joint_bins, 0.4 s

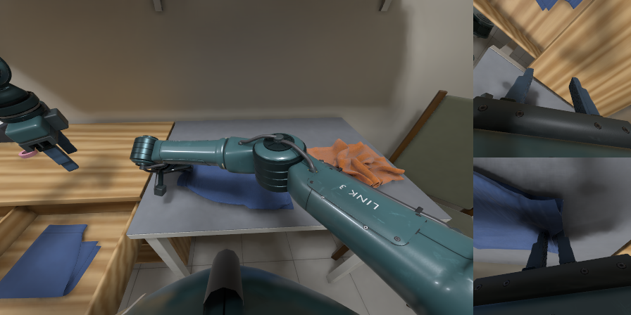R joints 82 -23 -99 50 -126 84 -105, 536 150 191, 53 -19 -83, 0 98 -22, 17. L joints 108 72 -94 102 95 -97 -28, 443 390 342, 10 0 -99, 84 54 9, 60. Torso joints 303. Base. Head -3 41. Camera 113 -4 611, 75 -4 -66, -5 -100 0

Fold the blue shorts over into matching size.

105 130 163 132 76 150 112 28 136 127 119 127 130 129 128 139 126 128 128 128 128 128
